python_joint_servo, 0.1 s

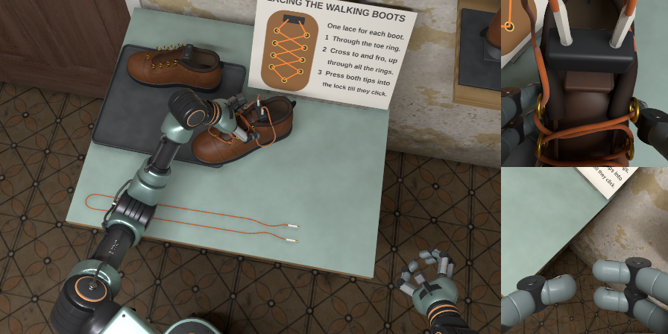R joints 44 30 111 62 -98 40, 603 -232 1018, 61 52 -59, 79 -34 51, 12, tips 0 -15 129, 12 14 131, -12 14 131. L joints 42 23 95 42 -99 71, 664 294 908, 57 -31 -76, -49 -87 -1, 65, tips 0 43 145, 12 -39 146, -12 -39 147. Torso joints 526. Base. Camera 188 -87 2144, 29 22 -93, 64 -77 1
right.servo_j([0.766, 0.515, 1.930, 1.085, -1.712, 0.707])
right.gripper.move(0.012)
right.move_thumb(0.000, -0.015, 0.129)
right.move_index(0.012, 0.014, 0.131)
right.move_middle(-0.012, 0.014, 0.131)
left.servo_j([0.738, 0.407, 1.654, 0.731, -1.724, 1.247])
left.gripper.move(0.065)
left.move_thumb(0.000, 0.043, 0.145)
left.move_index(0.012, -0.039, 0.146)
left.move_middle(-0.012, -0.039, 0.147)
torso.move(0.526)
base.move(0.000, 0.000, 0.000)

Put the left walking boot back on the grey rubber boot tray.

right.servo_j([0.764, 0.518, 1.932, 1.085, -1.710, 0.707])
right.gripper.move(0.011)
left.servo_j([0.734, 0.626, 1.553, 1.080, -1.721, 1.022])
left.gripper.move(0.050)
left.move_thumb(0.000, 0.012, 0.137)
left.move_index(0.012, -0.012, 0.141)
left.move_middle(-0.012, -0.013, 0.141)
